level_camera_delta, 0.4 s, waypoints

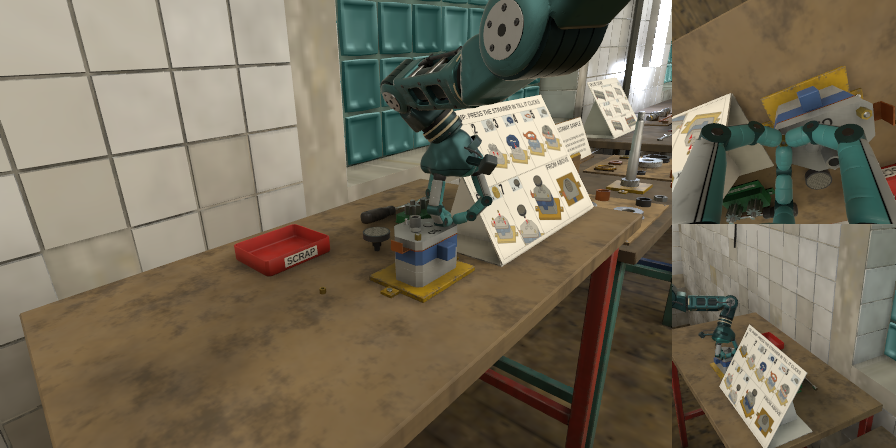R 178 255 665, -1 100 -1, -98 0 18, 7, tips 0 -12 136, 10 6 136, -10 6 135. Base. Camera 346, -3 34 94, 100 8 0

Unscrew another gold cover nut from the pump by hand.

R501500500501412499493t500503498i496498497m503498498 B500500500
